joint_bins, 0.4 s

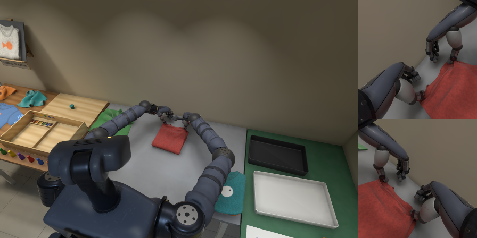R joints 76 18 -90 56 69 -35 32, 735 -46 44, 5 20 -98, 95 30 11, 31, tips 15 24 124, 21 70 125, 4 70 125, -13 70 122, -27 72 109. L joints 68 15 -66 45 75 -44 -4, 747 67 44, 2 -21 -98, -88 46 -12, 31, tips 15 -24 124, 21 -70 126, 4 -70 125, -12 -70 122, -28 -73 109. Torso joints 640. Base. Camera -121 -270 1020, 66 20 -72, 27 -96 -2

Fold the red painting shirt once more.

141 136 125 143 133 119 135 84 128 128 128 128 128 128 128 128 128 128 128 128 128 128 128 135 139 128 148 124 117 141 83 128 128 128 128 128 128 128 128 128 128 128 128 128 128 128 128 128 128 128
